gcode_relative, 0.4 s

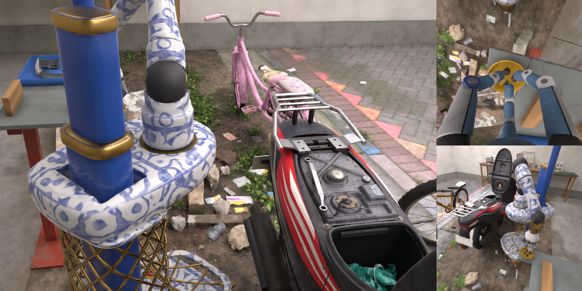R 212 451 61, -1 0 -100, -57 82 0, 20, tips 0 -18 147, 16 9 147, -15 9 146. Base. Camera -671 -775 705, 68 55 -49, 64 -76 3

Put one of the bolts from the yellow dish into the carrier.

G91 G1 X3.5 Y1.1 Z-12.3 A0.0 B0.0 C0.0 S20.2
